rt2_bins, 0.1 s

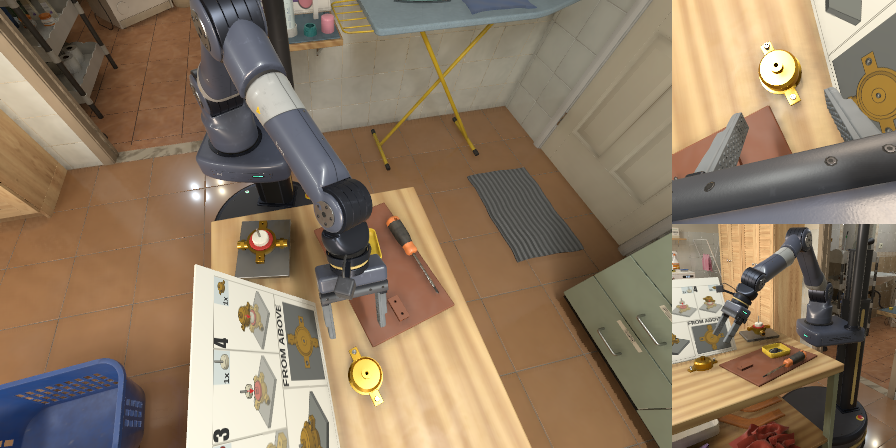R 631 389 955, 55 16 -82, 29 -96 2, 80. Base. Camera 774 362 1507, -53 -3 -84, -7 100 0

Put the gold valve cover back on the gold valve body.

0 137 132 127 129 128 130 70 128 128 128
